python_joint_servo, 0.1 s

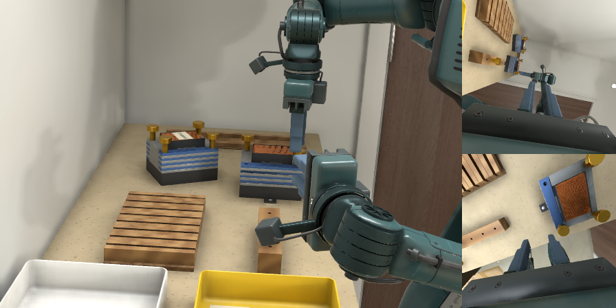R joints 72 55 -80 133 80 -92 97, 323 -181 132, -1 2 -100, -35 -94 -2, 37. L joints 7 40 3 100 128 -81 17, 410 212 219, 9 -100 1, 1 1 100, 17. Torso joints 428. Base. Camera 646 1118 553, -15 -94 -32, -99 14 5
right.servo_j([1.250, 0.962, -1.391, 2.317, 1.394, -1.611, 1.685])
right.gripper.move(0.037)
left.servo_j([0.119, 0.690, 0.052, 1.742, 2.238, -1.409, 0.298])
left.gripper.move(0.017)
torso.move(0.428)
base.move(0.000, 0.000, 0.000)

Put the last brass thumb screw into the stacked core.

right.servo_j([1.270, 0.848, -1.414, 2.254, 1.395, -1.628, 1.248])
